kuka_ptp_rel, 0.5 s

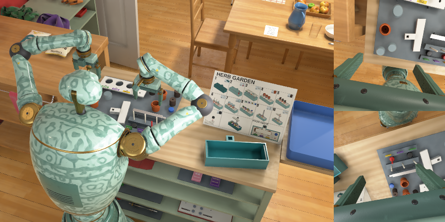R joints 132 46 -82 121 -103 130 -147, 371 -179 296, 0 0 -100, 0 100 0, 110. L joints 137 41 -97 107 162 -121 108, 443 173 289, 0 0 -100, 0 -100 0, 110. Torso joints 241. Base. Camera -678 -635 1391, 66 23 -72, 34 -94 2

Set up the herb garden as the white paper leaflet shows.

R: PTP_REL {A1 -0.05, A2 -0.27, A3 -0.10, A4 -0.24, A5 -0.08, A6 -0.03, A7 0.00}
L: PTP_REL {A1 -0.17, A2 0.13, A3 0.00, A4 -0.13, A5 -0.09, A6 -0.05, A7 -0.20}
SET_base({forward 11.6, left 6.7, turn_left 1.83})
